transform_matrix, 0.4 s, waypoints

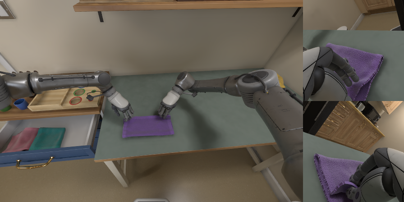R 584 -76 812, -15 26 -96, -73 62 28, 0, tips 19 50 132, 23 62 136, 6 60 135, -11 55 131. L 561 164 833, 3 5 -100, 46 89 5, 39, tips 14 -23 134, 25 -78 135, 6 -79 135, -12 -79 132. Base. Head 0 46. Camera 137 1 1400, 69 0 -72, 0 -100 0
right matrix: -0.665 -0.732 -0.151 0.584 -0.741 0.621 0.255 -0.076 -0.093 0.282 -0.955 0.812; gripper: 0.000; thumb: 0.019 0.050 0.132; index: 0.023 0.062 0.136; middle: 0.006 0.060 0.135; ring: -0.011 0.055 0.131
left matrix: -0.890 0.455 0.028 0.561 0.456 0.889 0.046 0.164 -0.004 0.054 -0.999 0.833; gripper: 0.039; thumb: 0.014 -0.023 0.134; index: 0.025 -0.078 0.135; middle: 0.006 -0.079 0.135; ring: -0.012 -0.079 0.132
base: 0.000 0.000 0.000
head: 0.001 0.801

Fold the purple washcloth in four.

right matrix: -0.665 -0.731 -0.152 0.584 -0.741 0.621 0.256 -0.077 -0.093 0.283 -0.955 0.812; thumb: 0.022 0.079 0.115; index: 0.021 0.038 0.125; middle: 0.006 0.050 0.129
left matrix: -0.817 0.575 0.030 0.567 0.576 0.816 0.041 0.154 -0.001 0.051 -0.999 0.820; gripper: 0.040; thumb: 0.014 -0.024 0.134; ring: -0.011 -0.080 0.131
